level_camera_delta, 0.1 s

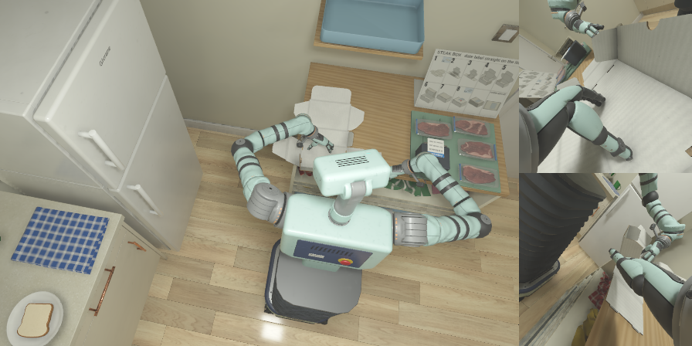R 543 1347 624, -4 100 2, -99 -4 17, 23, tips 46 88 62, 22 118 85, 4 129 86. L 268 1357 783, 2 100 0, -99 2 15, 81, tips 13 11 103, 18 -89 104, 3 -90 105. Base. Camera 2250, -1 90 44, 100 1 0

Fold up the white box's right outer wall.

R535514466500512504499t500500500i500502497m501500500 L500506500500500503500t500500500i501499500m499501501 B500500500
